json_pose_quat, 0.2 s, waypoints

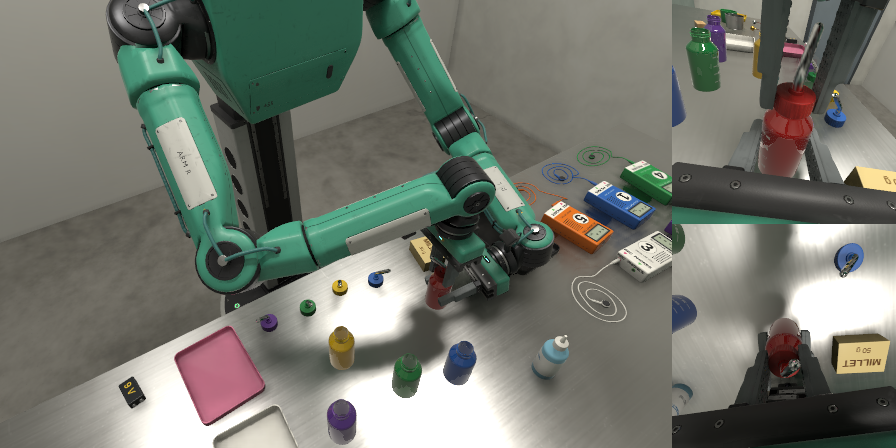R 556 16 91, 0 -1 -100, -98 20 0, 31. L 556 16 40, -30 -92 -25, -95 31 0, 43. Camera 834 -429 711, -57 42 -70, 61 79 -2
{"right": {"position": [0.556, 0.016, 0.091], "rotation": [0.005, 0.633, -0.774, 0.005], "gripper": 0.031}, "left": {"position": [0.556, 0.016, 0.040], "rotation": [0.496, 0.464, -0.641, 0.358], "gripper": 0.043}}

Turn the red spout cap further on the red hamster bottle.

{"right": {"position": [0.556, 0.015, 0.091], "rotation": [0.005, 0.633, -0.774, 0.004], "gripper": 0.000}, "left": {"position": [0.555, 0.014, 0.040], "rotation": [0.495, 0.466, -0.639, 0.360], "gripper": 0.033}}
